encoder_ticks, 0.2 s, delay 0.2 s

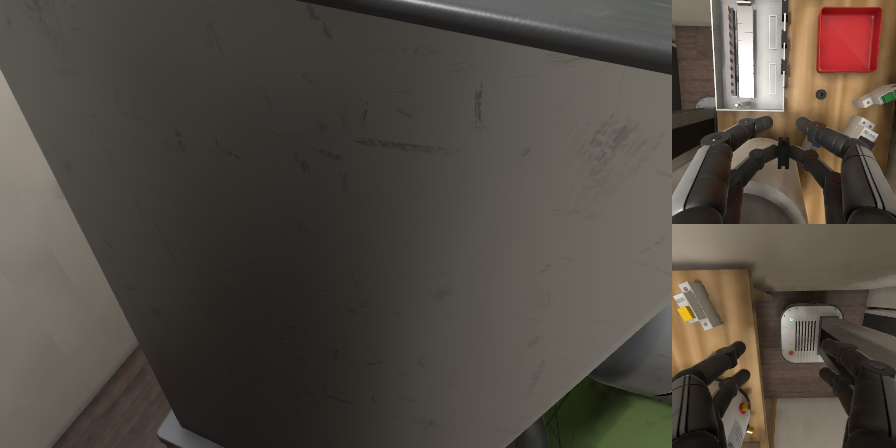R joints -4 -59 33 134 127 139 -50, 195 -190 917, 0 0 -100, -100 -1 0, 84, tips 19 -50 147, 18 50 147, -18 50 147, -18 -49 147. L joints -12 -30 80 60 109 146 -52, 439 172 959, 0 19 -98, 100 0 0, 25, tips 18 20 146, 18 -20 147, -18 -12 145, -18 12 145. Torso joints 774. Base. Camera -255 -49 1442, 70 20 -68, 35 -93 8
2004,1371,2429,3576,3489,3630,1482,84,19,-50,147,18,50,147,-18,50,147,-18,-49,147,1915,1704,2962,2731,3292,3713,1462,25,18,20,146,18,-20,147,-18,-12,145,-18,12,145,774,0,0,2048

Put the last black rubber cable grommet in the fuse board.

1996,1372,2429,3576,3487,3632,1488,84,19,-50,146,18,50,147,-18,50,147,-18,-50,147,1917,1705,2960,2732,3294,3711,1462,25,18,21,147,18,-21,147,-18,5,137,-18,-5,137,774,0,4,2048
